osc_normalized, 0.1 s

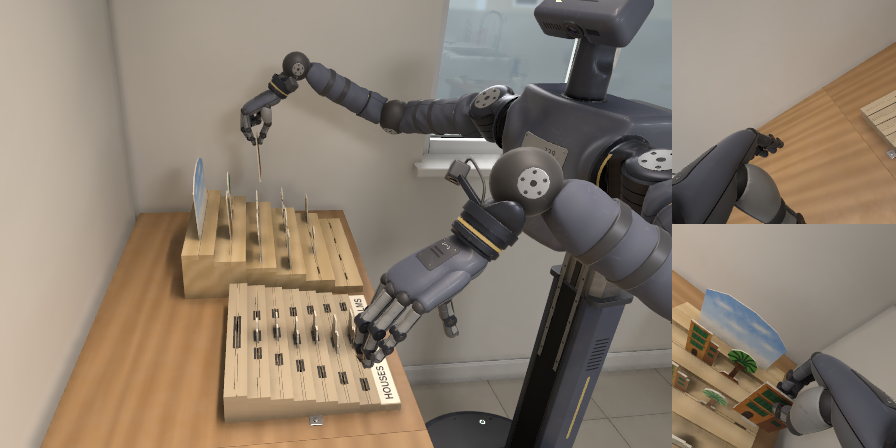R 573 -565 1116, 0 0 -100, 99 -16 0, 0, tips 15 39 124, 23 52 125, 6 52 125, -10 41 58, -21 40 53. L 557 352 1163, 0 0 -100, -100 0 0, 96, tips 15 12 123, 21 -106 124, 4 -106 125, -13 -107 122, -28 -104 102. Base. Camera 807 781 1549, -30 -84 -45, -95 31 6

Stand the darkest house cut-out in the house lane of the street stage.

[-0.019, 0.141, 0.038, 0.000, 0.000, 0.000, 1.00, 0.000, 0.000, 0.000, 0.000, 0.000, 0.000, 0.000, 0.000, 0.000, 0.000, 0.000, 0.000, 0.000, 0.000, 0.000, 0.000, 0.000, 0.000, 0.000, 0.000, 0.000, -1.00, 0.000, 0.000, 0.000, 0.000, 0.000, 0.000, 0.000, 0.000, 0.000, 0.000, 0.000, 0.000, 0.000, 0.000, 0.000, 0.000, 0.000, 0.000]
